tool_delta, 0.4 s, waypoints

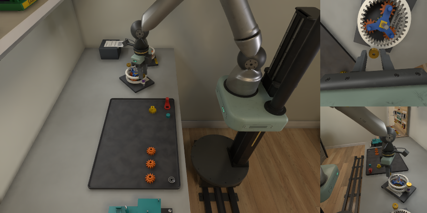R -82 578 803, 0 100 0, 45 0 90, 31. Base. Camera 662, 0 71 71, 100 -1 0

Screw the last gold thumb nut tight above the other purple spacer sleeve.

R500501500500500495481
